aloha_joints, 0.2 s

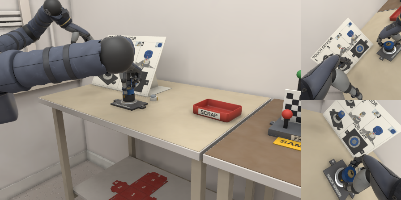R joints 100 40 -97 105 80 -55 30, 555 -77 917, 0 0 -100, 77 64 -1, 50, tips 15 14 124, 24 79 125, 6 79 126, -10 40 66, -21 39 60. L joints 105 45 -70 123 79 -102 74, 458 144 1063, 0 0 -100, -100 0 0, 96, tips 15 12 123, 21 -106 124, 4 -106 125, -13 -107 122, -28 -104 102. Torso joints 576. Base. Camera 30 -1017 1209, 53 79 -30, 82 -57 -3
[1.833, 0.787, -1.214, 2.139, 1.385, -1.779, 1.285, 1.00, 0.015, 0.012, 0.123, 0.021, -0.106, 0.124, 0.004, -0.106, 0.125, -0.013, -0.107, 0.122, -0.028, -0.104, 0.102, 1.753, 0.704, -1.692, 1.828, 1.402, -0.960, 0.522, 0.52, 0.015, 0.014, 0.124, 0.024, 0.079, 0.125, 0.006, 0.079, 0.126, -0.010, 0.040, 0.066, -0.021, 0.039, 0.060, 0.576, 0.000, 0.000, 0.000]

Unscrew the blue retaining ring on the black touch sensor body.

[1.829, 0.789, -1.216, 2.143, 1.381, -1.776, 1.286, 1.00, 0.015, 0.012, 0.123, 0.021, -0.106, 0.124, 0.004, -0.106, 0.125, -0.013, -0.107, 0.122, -0.028, -0.104, 0.102, 1.765, 0.648, -1.698, 1.895, 1.165, -1.155, 1.060, 0.52, 0.015, 0.013, 0.124, 0.024, 0.079, 0.125, 0.006, 0.079, 0.126, -0.010, 0.040, 0.066, -0.021, 0.039, 0.060, 0.577, 0.000, 0.000, 0.000]
